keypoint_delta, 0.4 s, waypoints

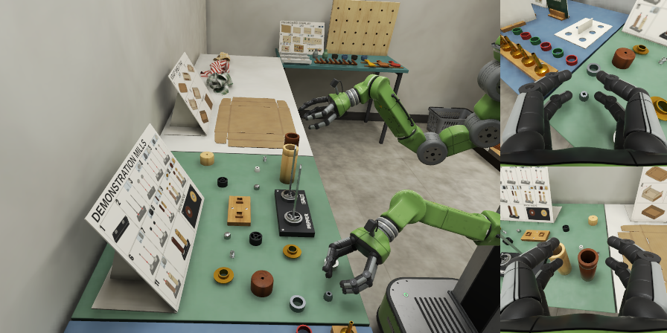R 226 465 1105, -89 44 -9, -10 0 99, 70, tips 18 -43 147, 18 43 147, -18 44 147, -18 -43 147. L 231 616 526, -72 45 -52, -58 0 81, 35, tips 18 26 147, 18 -26 147, -18 -26 147, -18 26 146. Base. Camera 1480, 2 52 85, 100 -5 0

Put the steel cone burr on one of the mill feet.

R500500500501500496500500505t500500500i500501500m500500500r500501501 L490522497503500496498500503t500499500i500500500m500500500r500500500
